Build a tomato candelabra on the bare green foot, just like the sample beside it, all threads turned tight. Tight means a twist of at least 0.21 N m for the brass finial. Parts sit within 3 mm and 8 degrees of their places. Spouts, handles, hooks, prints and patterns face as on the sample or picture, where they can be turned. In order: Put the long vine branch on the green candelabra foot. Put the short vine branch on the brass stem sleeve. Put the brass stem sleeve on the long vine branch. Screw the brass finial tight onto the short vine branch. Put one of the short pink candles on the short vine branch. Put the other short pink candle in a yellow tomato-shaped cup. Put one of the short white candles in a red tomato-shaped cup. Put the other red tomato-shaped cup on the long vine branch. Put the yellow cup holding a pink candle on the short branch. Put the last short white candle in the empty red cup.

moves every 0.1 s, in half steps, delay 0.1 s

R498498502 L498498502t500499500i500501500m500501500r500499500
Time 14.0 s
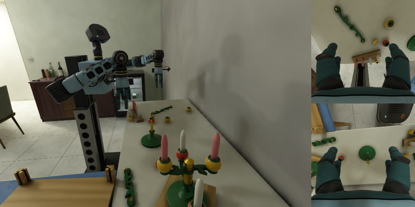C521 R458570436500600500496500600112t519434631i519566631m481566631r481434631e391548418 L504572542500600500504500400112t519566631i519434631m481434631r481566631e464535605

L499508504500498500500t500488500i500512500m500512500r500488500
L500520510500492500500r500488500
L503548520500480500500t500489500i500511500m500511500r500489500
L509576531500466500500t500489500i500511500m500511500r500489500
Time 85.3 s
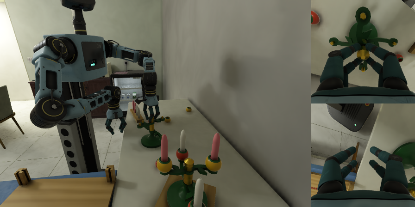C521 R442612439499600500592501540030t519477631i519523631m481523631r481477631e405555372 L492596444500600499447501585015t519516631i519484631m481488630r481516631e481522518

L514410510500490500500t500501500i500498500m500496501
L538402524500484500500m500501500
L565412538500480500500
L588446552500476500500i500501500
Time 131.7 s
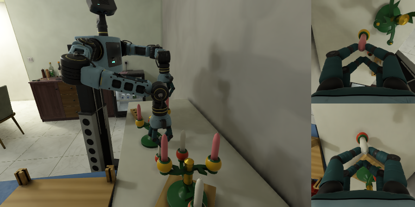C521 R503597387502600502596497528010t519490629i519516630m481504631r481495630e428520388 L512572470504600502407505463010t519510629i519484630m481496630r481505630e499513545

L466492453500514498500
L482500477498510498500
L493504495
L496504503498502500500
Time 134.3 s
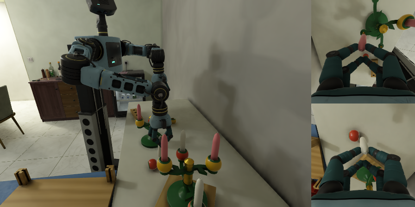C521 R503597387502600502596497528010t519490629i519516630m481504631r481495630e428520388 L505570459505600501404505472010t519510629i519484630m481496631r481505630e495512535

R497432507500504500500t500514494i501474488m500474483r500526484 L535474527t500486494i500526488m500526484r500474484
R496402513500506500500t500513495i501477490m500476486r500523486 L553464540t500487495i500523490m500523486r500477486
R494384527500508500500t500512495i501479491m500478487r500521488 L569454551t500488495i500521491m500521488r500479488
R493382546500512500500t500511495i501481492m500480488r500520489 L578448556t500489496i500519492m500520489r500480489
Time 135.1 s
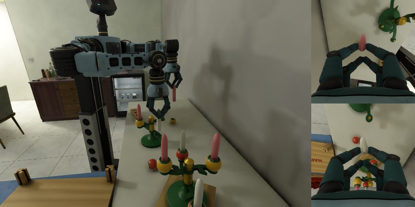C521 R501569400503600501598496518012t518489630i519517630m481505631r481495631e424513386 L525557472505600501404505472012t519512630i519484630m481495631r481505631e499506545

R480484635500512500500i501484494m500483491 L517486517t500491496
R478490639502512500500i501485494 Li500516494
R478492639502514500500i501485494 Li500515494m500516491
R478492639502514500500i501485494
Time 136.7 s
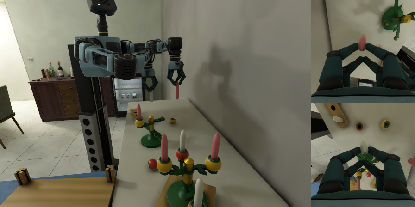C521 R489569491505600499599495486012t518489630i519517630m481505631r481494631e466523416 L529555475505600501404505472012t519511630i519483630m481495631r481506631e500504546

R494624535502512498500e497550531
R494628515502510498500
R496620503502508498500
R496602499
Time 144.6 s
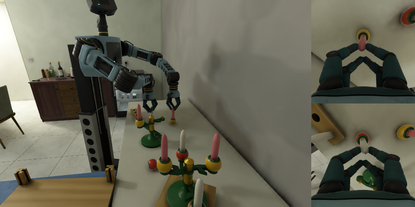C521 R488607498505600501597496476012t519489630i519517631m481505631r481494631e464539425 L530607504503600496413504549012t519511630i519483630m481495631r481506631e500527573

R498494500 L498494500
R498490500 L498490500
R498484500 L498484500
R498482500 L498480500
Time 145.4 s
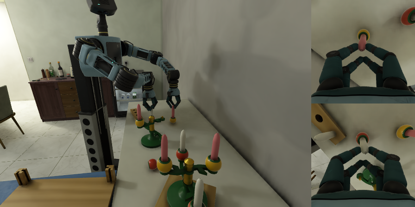C521 R488604498505600501597496476012t519489630i519517631m481505631r481494631e464538425 L530603504503600496413504549012t519511630i519483630m481495631r481506631e500525573

hold
L498498500
hold
hold
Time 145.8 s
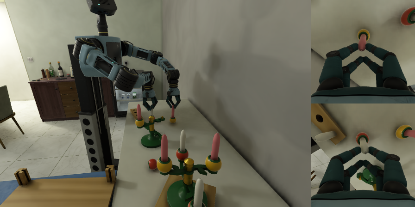C521 R488603498505600501597496476012t519489630i519517631m481505631r481494631e464538425 L530603504503600496413504549012t519511630i519483630m481495631r481506631e500525573

hold
hold
hold
hold
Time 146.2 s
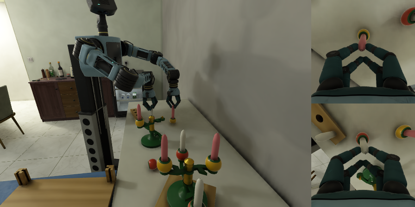C521 R488603498505600501597496476012t519489630i519517631m481505631r481494631e464538425 L530603504503600496413504549012t519511630i519483630m481495631r481506631e500525573

hold
hold
R498492498 L498500498
R496484499 L497500496
R494468491 L497500494
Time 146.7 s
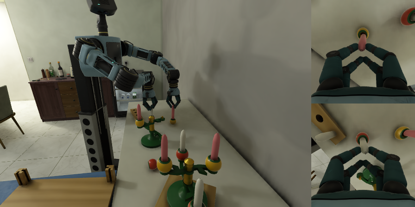C521 R488603498505600501597496476012t519489630i519517631m481505631r481494631e464538425 L530603504503600496413504549012t519511630i519483630m481495631r481506631e500525573

R489456482
R484448462
R477446445498500498500 L498500498
R473448432
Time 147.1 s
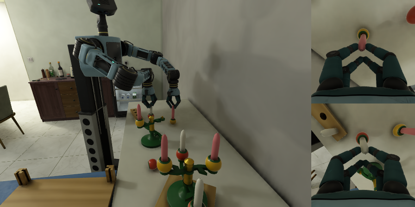C521 R487597495505600501597495476012t519489630i519517631m481505631r481494631e464536421 L530603503503600496413504549012t519511630i519483630m481495631r481506631e500525573

R469454424e466464431
R469458422 L498498500
R469462420
R469464420
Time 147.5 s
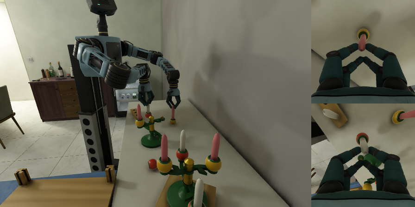C521 R482589483506600501597494476012t519489630i519517631m481505631r481494631e458530409 L530603503503600496413504549012t519511630i519483630m481495631r481506631e500525572

R469470420498500500500
R470476426
R473482435
R480490455
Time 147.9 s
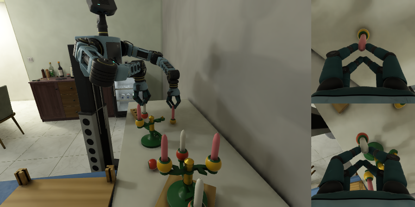C521 R477583469506600500597494477012t519489630i519517631m481505631r481494631e447525398 L530603503503600496413504549012t519511630i519483630m481495631r481506631e500525572

R487498472498502500500
R494504487
R497504494
hold
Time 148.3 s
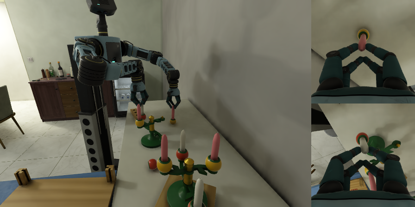C521 R475582462506600500597494476012t519489630i519517631m481505631r481494631e440523393 L530603503503600497413504549012t519511630i519483630m481495631r481506631e500525572

hold
hold
hold
hold
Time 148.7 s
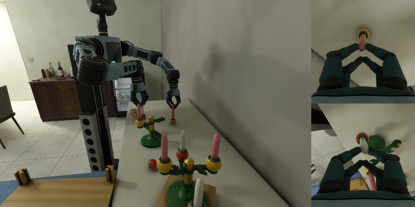C521 R475583462506600500597494476012t519489630i519517631m481505631r481494631e440523393 L530603503503600497413504549012t519511630i519483630m481495631r481506631e500525572

R499498504
hold
hold
hold
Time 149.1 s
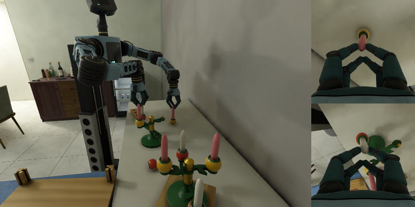C521 R475583462506600500597494476012t519489630i519517631m481505631r481494631e440523393 L530603503503600497413504549012t519511630i519483630m481495631r481506631e500525572

hold
hold
R498496502496498499500 L498500500
R500494502494498499500t499509496i501485494 L498500498
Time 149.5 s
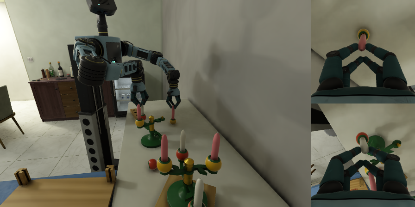C521 R475583462506600500597494476012t519489630i519517631m481505631r481494631e440523393 L530603503503600497413504549012t519511630i519483630m481495631r481506631e500525572

L498504498
R500500502 L498506500
R498508502 L498510502
R498516502 L498512500
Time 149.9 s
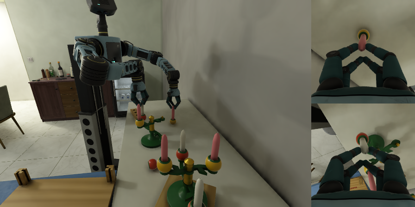C521 R475582462507600497597493477012t518489630i519517631m481505631r481494631e442523394 L530604502503600497413504549012t519511630i519483630m481495631r481506631e500526572

R498520502 L498516500
R498520502 L498520500
R498518502 L498522502
R500516502 L498520502
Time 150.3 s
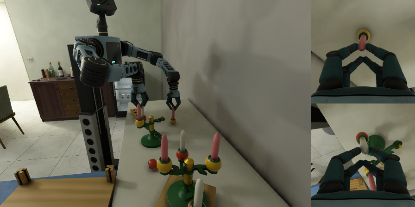C521 R475586463506600497597493477012t518489630i519517631m481505631r481494631e442524394 L530606502503600496413504549012t519511630i519483630m481495631r481506631e500527571

R500514500 L498514502
R498514500
hold
hold
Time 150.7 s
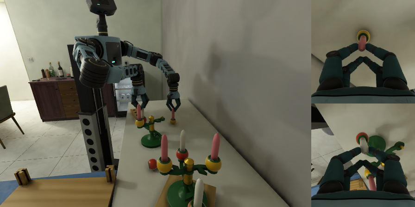C521 R475588463507600497597493477012t518489630i519517631m481505631r481494631e442525395 L530609502503600496413504549012t519511630i519483630m481495631r481506631e500528571

hold
R500502502
Re487532506
Re475556510
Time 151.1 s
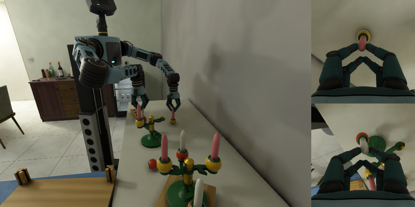C521 R475589463507600497597493477012t518490630i519518631m481505631r481494631e441525395 L530609502503600496413504549012t519511630i519483630m481495631r481506631e500528571

Re464574516
Re463576520
Re462578527
Re461578533
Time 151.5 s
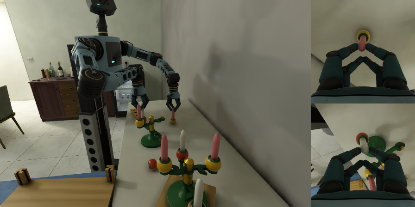C521 R475588463507600497597493477012t518490630i519518631m481505631r481494631e436536397 L530609502503600496413504549012t519511629i519483630m481495631r481506631e500528571

Re458578539
Re455578546
Rt500505498i500490497m500489495r500511495e459568547 Lt500494498i500510497m500511495r500489495
Rt500501499i500498499m500497499r500503499 L498504502t500499500i500502500m500503499r500497499
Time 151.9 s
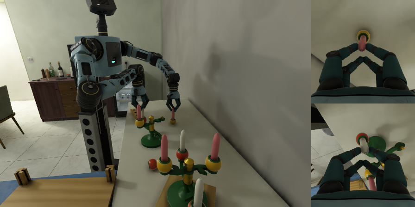C521 R475589463507600498597493477012t518490630i519518631m481505631r481494631e429549402 L530609502503600496413504549012t519511630i519483630m481495631r481506631e500528571

R498500500t500499500i500502500m500502500r500498500 L498502502t500502500i500498500m500498500r500502500
Rt500497500i500504500m500503500r500496500e508496497 L498500502t500504500i500497500m500497500r500504500
R500498500t500493500i500506500m500508499r500491499 Lt500507500i500494500m500492500r500508500
Rt500478501i500519500m500524500r500477500e514484488 Lt500521501i500479500m500476500r500523500
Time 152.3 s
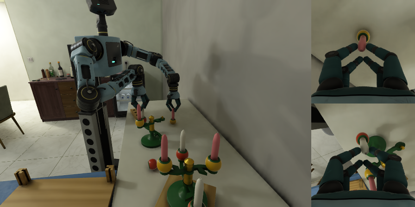C521 R475589463507600497597493477018t518487630i519521631m481508631r481491631e426553406 L530609502503600496413504549018t519514630i519480630m481492631r481509631e500528571

R498492502t500469501i500528500m500534500r500467500e514482490 L498494500502500500500t500530501i500470500m500465500r500534500
R496478503i500524500m500531500r500470500e520474485 L498490500505498503500t500522500i500478500
R498460500502502500500i500512500m500520499e527466481 L498484500507494507500t500511500i500491500
R507430493506510497500t501495500i500502500e529460477 L500474500505480505500t500503500
